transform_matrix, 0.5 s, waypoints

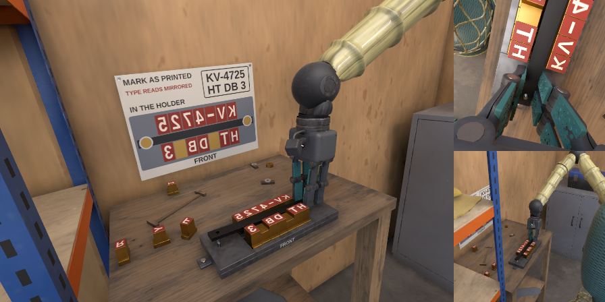R 545 -75 50, 0 8 -100, 100 5 0, 19. Base. Camera 210 240 316, 88 -36 -32, -41 -91 -11
matrix: -0.045 0.999 -0.003 0.545 0.996 0.045 0.078 -0.075 0.078 0.001 -0.997 0.050; gripper: 0.019
base: 0.000 0.000 0.000

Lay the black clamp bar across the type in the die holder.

matrix: -0.042 0.999 -0.001 0.544 0.999 0.042 0.015 -0.073 0.015 -0.001 -1.000 0.043; gripper: 0.001
